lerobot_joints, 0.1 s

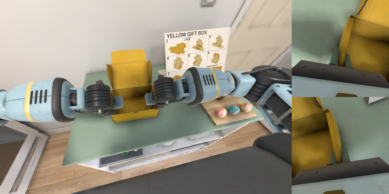R joints 111 37 -93 119 -126 84 -92, 508 -127 24, 43 -1 -90, -5 -100 -1, 9. L joints 119 28 -100 114 -123 79 -89, 519 81 28, 44 -1 -90, -1 -100 0, 12. Torso joints 355. Base. Head -12 50. Camera 206 -16 452, 63 -13 -77, -21 -98 0
{"right_j1.pos": 111.4, "right_j2.pos": 36.5, "right_j3.pos": -93.3, "right_j4.pos": 119.4, "right_j5.pos": -126.5, "right_j6.pos": 84.2, "right_j7.pos": -91.5, "right_grip.pos": 9, "left_j1.pos": 118.6, "left_j2.pos": 28.1, "left_j3.pos": -100.5, "left_j4.pos": 114.1, "left_j5.pos": -123.2, "left_j6.pos": 79.4, "left_j7.pos": -89.2, "left_grip.pos": 11, "t1.pos": 355.1, "forward.pos": 0.0, "left.pos": 0.0, "turn_left.pos": 0.0, "pan.pos": -12.0, "tilt.pos": 50.0}

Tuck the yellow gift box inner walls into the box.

{"right_j1.pos": 110.9, "right_j2.pos": 36.6, "right_j3.pos": -93.9, "right_j4.pos": 119.5, "right_j5.pos": -128.4, "right_j6.pos": 83.4, "right_j7.pos": -91.1, "right_grip.pos": 8, "left_j1.pos": 118.7, "left_j2.pos": 28.0, "left_j3.pos": -100.8, "left_j4.pos": 114.5, "left_j5.pos": -124.7, "left_j6.pos": 79.7, "left_j7.pos": -88.4, "left_grip.pos": 9, "t1.pos": 355.2, "forward.pos": 0.0, "left.pos": 0.1, "turn_left.pos": 0.0, "pan.pos": -12.2, "tilt.pos": 49.9}
